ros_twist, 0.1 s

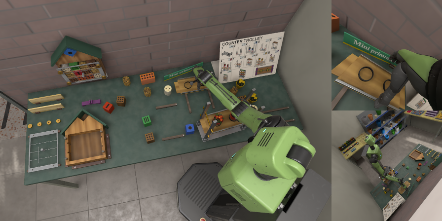R 574 -427 81, 0 -3 -100, 79 -62 2, 96, tips 15 -24 116, 21 118 117, 4 118 118, -12 119 114. Base. Camera 207 272 1381, 26 -28 -92, -74 -67 -1

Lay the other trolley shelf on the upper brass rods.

twist: {linear: {x: 0.002, y: -0.002, z: -0.096}, angular: {x: 0.05, y: 0.01, z: 0.03}}
gripper: {position: 0.096}
thumb: {thumb_x: 0.000, thumb_y: 0.000, thumb_z: 0.000}
index: {index_x: 0.000, index_y: 0.000, index_z: 0.000}
middle: {middle_x: 0.000, middle_y: 0.000, middle_z: 0.000}
ring: {ring_x: 0.000, ring_y: 0.000, ring_z: 0.000}
cmd_vel: {linear: {x: 0.000, y: 0.000}, angular: {z: 0.00}}
